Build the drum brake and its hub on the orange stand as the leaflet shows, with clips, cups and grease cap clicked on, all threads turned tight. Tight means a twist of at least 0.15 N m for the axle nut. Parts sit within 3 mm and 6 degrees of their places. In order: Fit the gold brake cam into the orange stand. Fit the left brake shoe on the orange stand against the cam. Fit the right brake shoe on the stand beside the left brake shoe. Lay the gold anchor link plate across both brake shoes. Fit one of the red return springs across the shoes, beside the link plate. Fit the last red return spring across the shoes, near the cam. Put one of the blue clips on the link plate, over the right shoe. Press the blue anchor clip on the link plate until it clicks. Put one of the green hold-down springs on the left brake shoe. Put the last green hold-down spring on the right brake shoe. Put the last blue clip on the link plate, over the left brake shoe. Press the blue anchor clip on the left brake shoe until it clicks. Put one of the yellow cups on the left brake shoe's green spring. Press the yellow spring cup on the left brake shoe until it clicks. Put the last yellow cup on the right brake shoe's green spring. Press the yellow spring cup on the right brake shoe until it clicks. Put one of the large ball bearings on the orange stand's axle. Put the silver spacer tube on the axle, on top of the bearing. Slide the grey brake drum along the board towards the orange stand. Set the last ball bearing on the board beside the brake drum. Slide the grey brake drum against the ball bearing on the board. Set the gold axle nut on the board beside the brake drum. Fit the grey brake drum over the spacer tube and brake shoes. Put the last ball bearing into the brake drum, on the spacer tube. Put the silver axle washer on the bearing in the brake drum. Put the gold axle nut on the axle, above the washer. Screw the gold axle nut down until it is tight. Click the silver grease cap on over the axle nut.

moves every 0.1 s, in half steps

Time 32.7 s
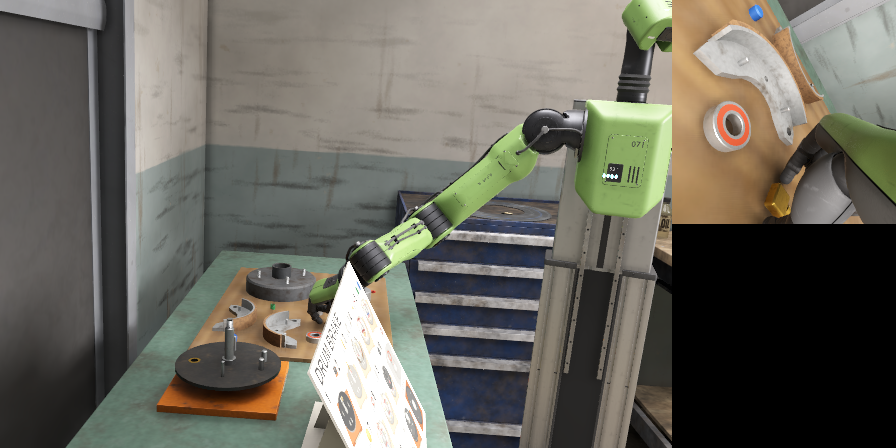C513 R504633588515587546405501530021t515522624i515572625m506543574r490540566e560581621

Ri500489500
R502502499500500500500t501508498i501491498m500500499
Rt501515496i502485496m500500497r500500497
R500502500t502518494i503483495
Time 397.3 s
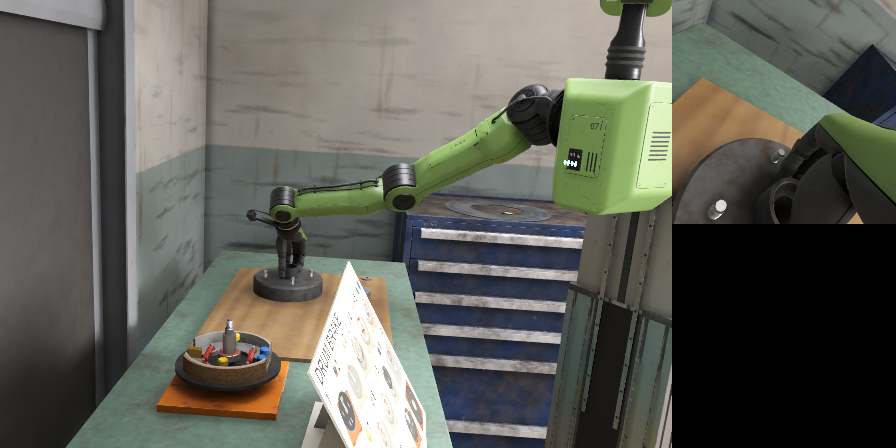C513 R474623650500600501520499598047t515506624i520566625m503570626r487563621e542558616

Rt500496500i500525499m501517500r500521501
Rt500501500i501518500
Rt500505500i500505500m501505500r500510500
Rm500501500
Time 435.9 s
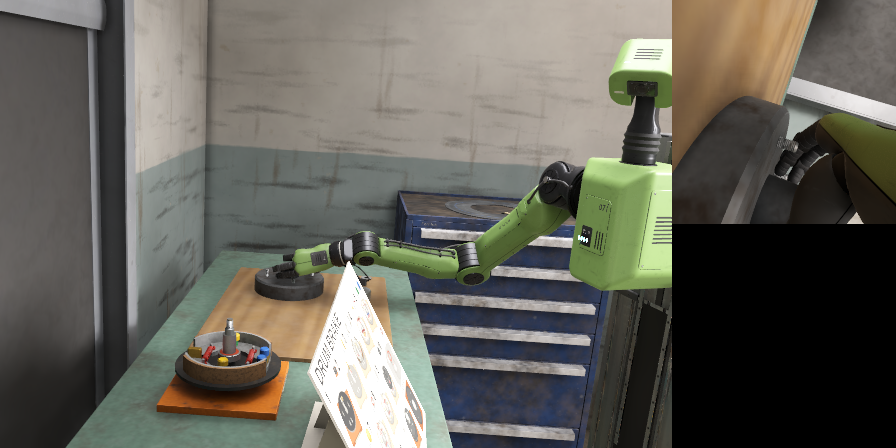C513 R475622647440538570424500435055t515507624i524576625m506576625r490540566e593610644

Ri500495500m500495500
Ri500495500m500495500
Ri500495500m500495500
Ri500495500m500495500
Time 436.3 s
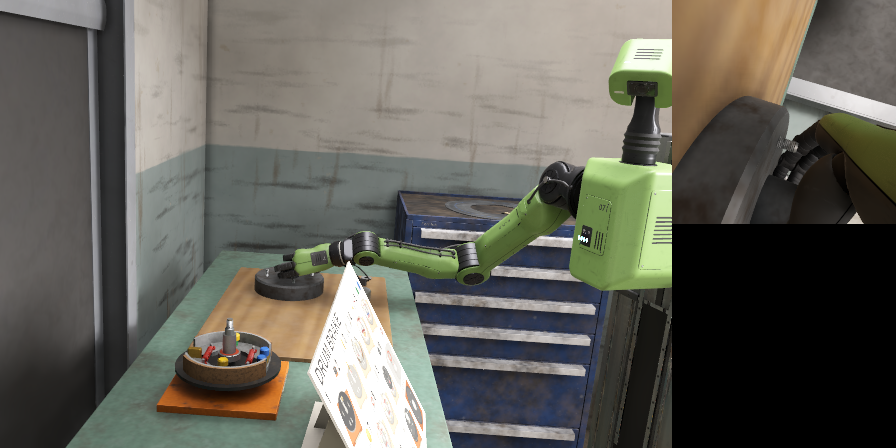C513 R475622647440538570424500435048t515507624i524569626m506569625r490540566e593610644

Ri500495500m500495500
Rt500509500i499497499m500497499
Rt501525498i498491497m499491496r500500498
Rt502539493i498485495m499485493r500500497
Rt503542490i498482494m499483492r500500497
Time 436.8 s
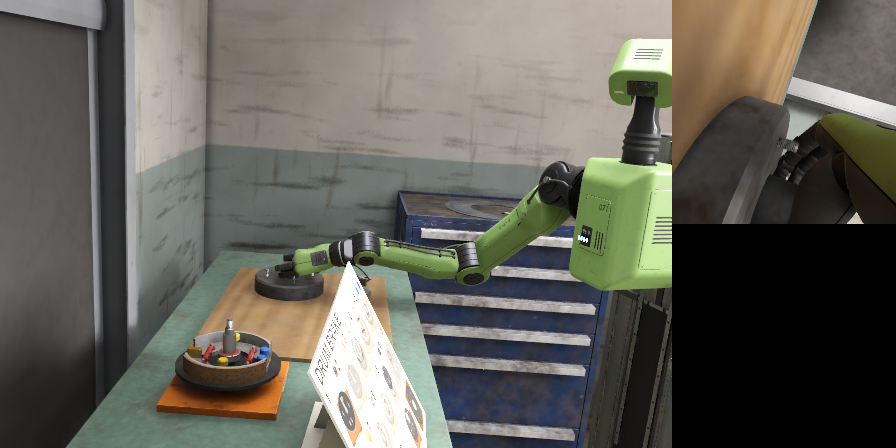C513 R475622647440538570424500435043t515509624i524567625m506568625r490540563e593610644

Rt503542490i498480494m499481492r500500497
Rr500500497
hold
Rt504542489i497480493m500481492r500501497
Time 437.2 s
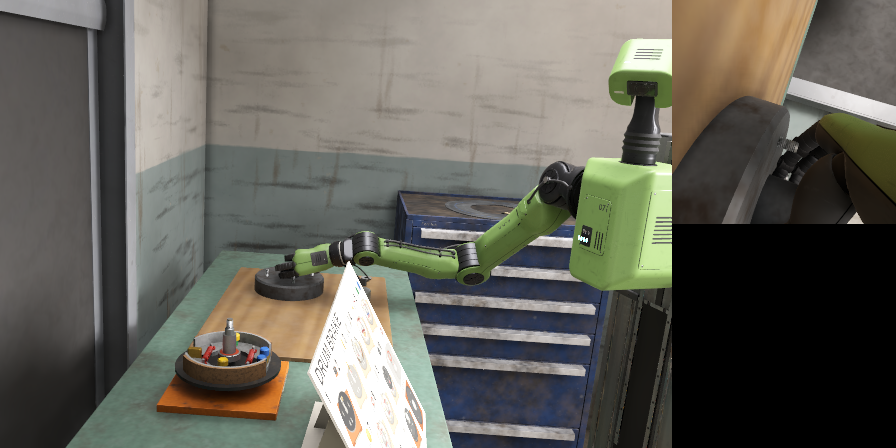C513 R475622647440538570424500435043t515509624i524567625m505567625r490540560e593610644

hold
hold
Rr500501498
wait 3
Rr500501499
hold
hold
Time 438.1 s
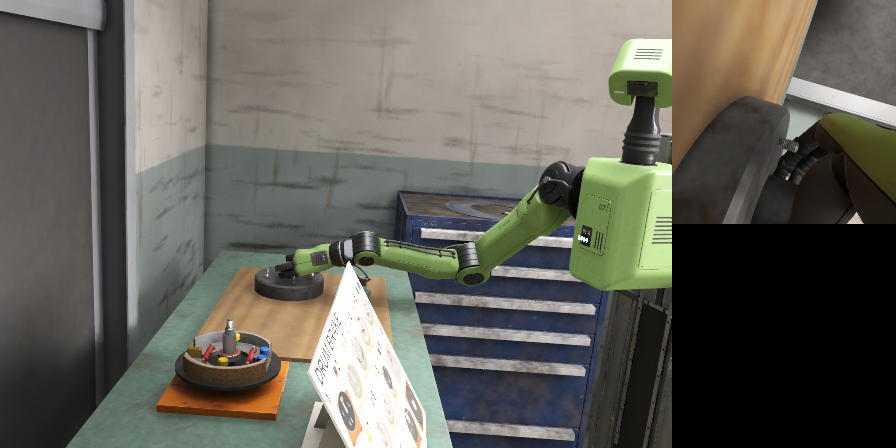C513 R475622647440538570424500435043t515510624i523567625m506568625r490543556e593610644

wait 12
R499498498
R499496498
R499494498
hold
R499492498
hold
R499490498
hold
R499488498
hold
R499488498
R499486498
hold
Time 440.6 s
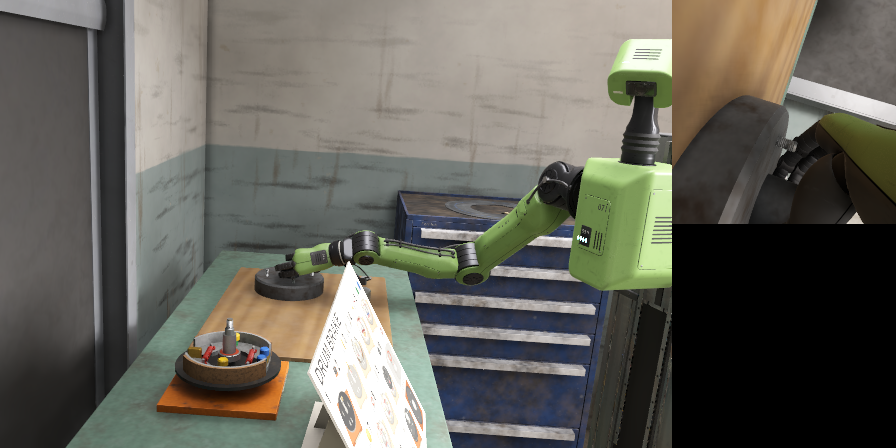C513 R475622647440538571424501435043t516510624i524567625m506567625r490543556e593610644

Rt501542489
R501486497501502502500
hold
R501486497
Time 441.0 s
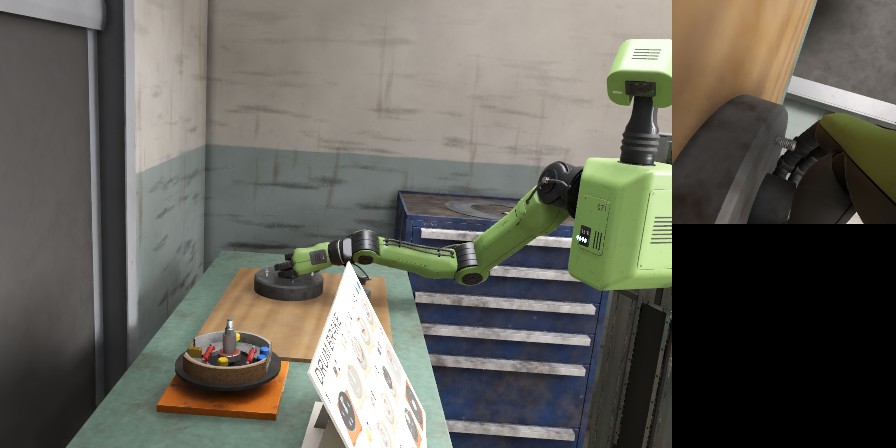C513 R475622647441538571423501436043t517510624i524567625m506568625r490543556e593610644

R502486499501500502500
R504486499
hold
Rt498541489
R505486496
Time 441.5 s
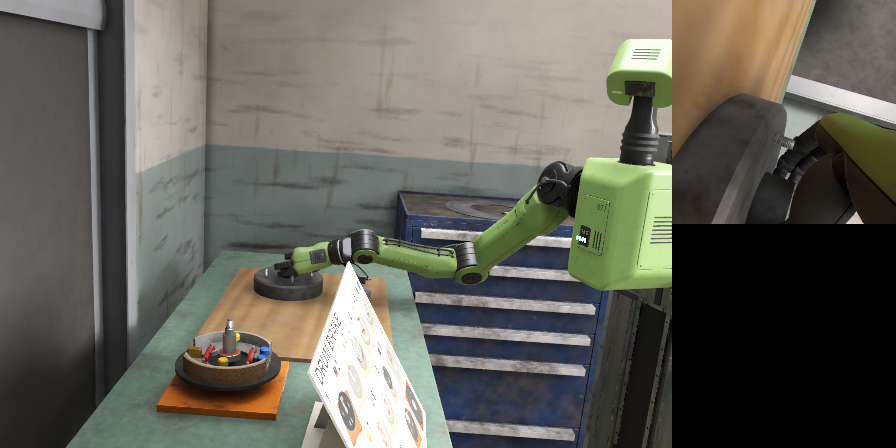C513 R475621647441538571423500436043t518510624i524568625m506568626r490543556e592609644

hold
R503486497
Rt496541489
R505488496
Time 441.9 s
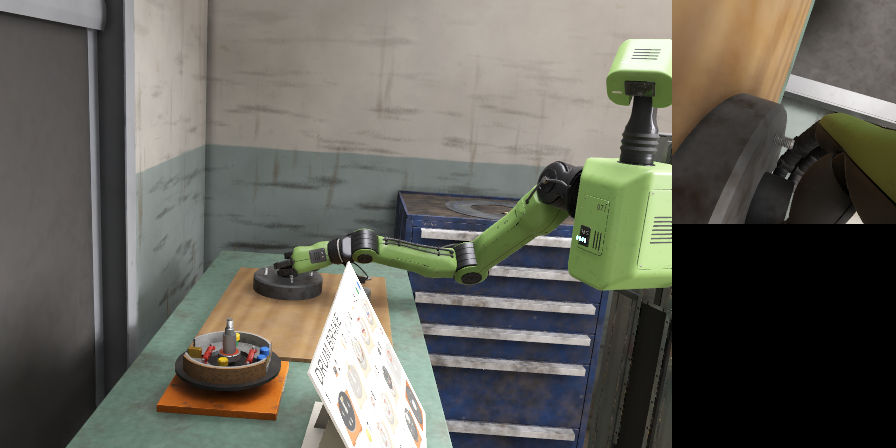C513 R475621647441538571423500436043t518510624i524568625m506568626r490543556e592609644

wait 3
R505488496502500499500t494541489
hold
R504488494502502499500
hold
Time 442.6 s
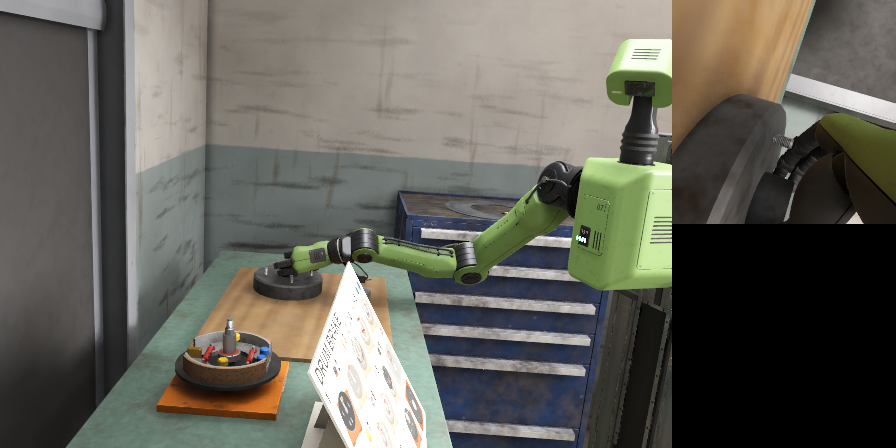C513 R475621647441538571423501436043t517510624i524568626m506568626r490543556e592609644

hold
R505488496502500499500
hold
R507488495502500499500
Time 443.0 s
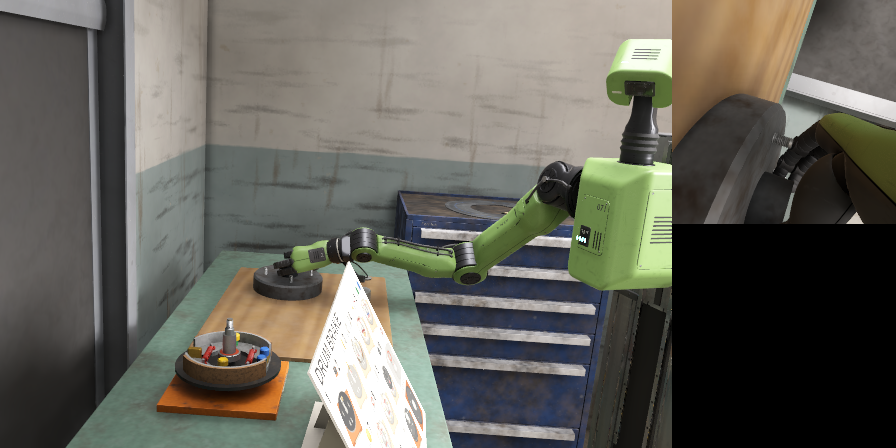C513 R475620647442538572423502437043t517510624i524568626m506568626r490543556e592609643

R507488495
Rt494541489
R505488496
hold
R505488496
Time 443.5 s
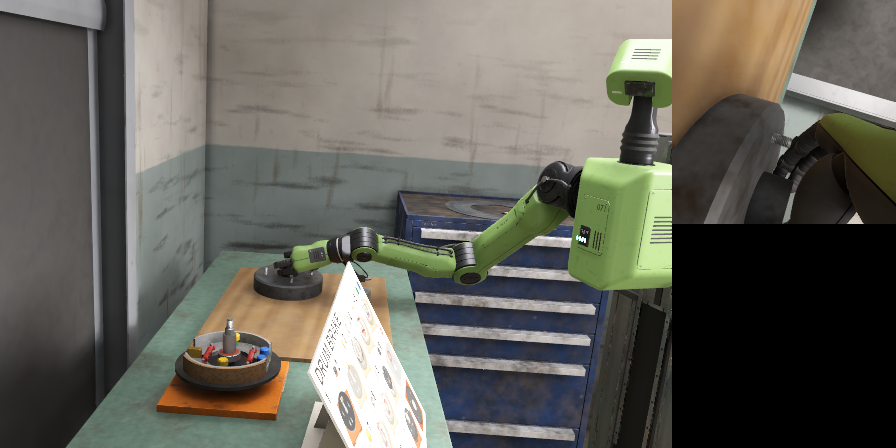C513 R475620647442538572423502437042t515511624i524568626m506568626r490543556e592609643

hold
R505486496
hold
hold
R508484493502500499500
